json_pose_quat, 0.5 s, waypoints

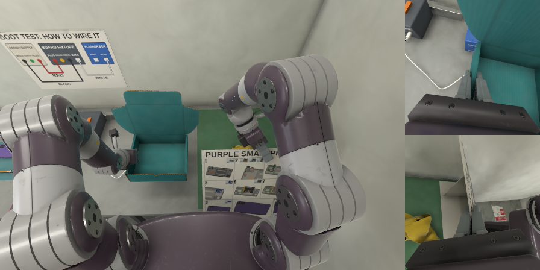R 313 -235 287, -44 -54 -72, -86 2 51, 7. L 426 260 160, 62 1 -79, 0 -100 -1, 13. Base. Head -3 54. Camera 14 -10 842, 58 -3 -81, -5 -100 0
{"right": {"position": [0.313, -0.235, 0.287], "rotation": [0.376, 0.700, -0.607, 0.011], "gripper": 0.007}, "left": {"position": [0.426, 0.260, 0.160], "rotation": [0.004, -0.945, 0.002, -0.327], "gripper": 0.013}, "base": [0.000, 0.000, 0.000], "head": [-0.050, 0.949]}

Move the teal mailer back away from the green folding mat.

{"right": {"position": [0.314, -0.232, 0.289], "rotation": [0.379, 0.699, -0.606, 0.011], "gripper": 0.000}, "left": {"position": [0.426, 0.263, 0.159], "rotation": [0.001, -0.945, 0.001, -0.327], "gripper": 0.000}, "base": [0.003, 0.083, -0.001], "head": [-0.048, 0.949]}
